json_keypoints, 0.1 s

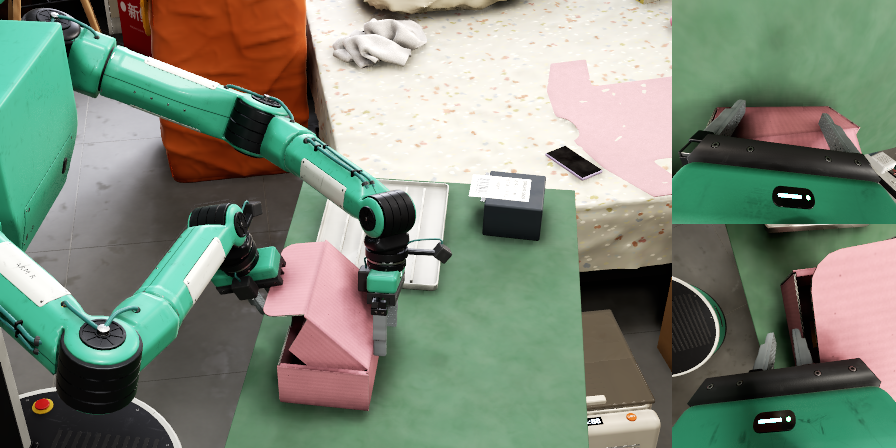R 527 -76 95, 31 24 -92, 95 -4 31, 25. L 719 -84 57, 2 -31 -95, -6 -95 31, 110. Base. Camera 843 -1443 1290, -12 80 -59, 99 13 -2
{"right": {"points": [489.7, -104.6, 205.3, 505.8, -74.7, 88.0, 548.5, -76.7, 101.9]}, "left": {"points": [716.5, -47.3, 171.1, 715.1, -145.9, 76.9, 723.4, -22.5, 37.1]}, "base": [0.0, 0.0, 0.000]}

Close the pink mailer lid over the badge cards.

{"right": {"points": [485.1, -105.4, 226.2, 499.8, -74.7, 109.0, 542.6, -76.4, 122.5]}, "left": {"points": [715.4, -47.6, 170.7, 713.1, -146.2, 76.3, 722.5, -22.7, 36.7]}}
